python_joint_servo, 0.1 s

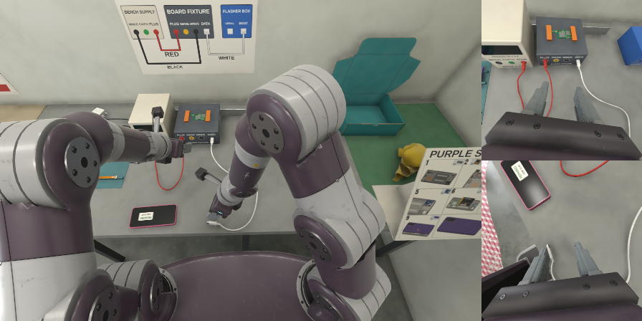R joints -38 29 0 140 128 15 21, 307 60 64, 14 36 -92, 94 -34 1, 50. L joints 3 -13 54 104 102 12 63, 478 168 152, 62 -17 -77, -26 -97 0, 50. Torso joints 646. Base. Head -3 54. Camera 14 -2 712, 58 -3 -81, -5 -100 0
right.servo_j([-0.664, 0.510, 0.003, 2.435, 2.234, 0.254, 0.363])
right.gripper.move(0.050)
left.servo_j([0.054, -0.235, 0.938, 1.809, 1.788, 0.204, 1.104])
left.gripper.move(0.050)
torso.move(0.646)
base.move(0.000, 0.000, 0.000)
head.move(-0.050, 0.949)

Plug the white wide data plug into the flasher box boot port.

right.servo_j([-0.736, 0.589, 0.014, 2.372, 2.195, 0.256, 0.357])
left.servo_j([0.052, -0.229, 0.932, 1.810, 1.786, 0.201, 1.108])
head.move(-0.048, 0.949)
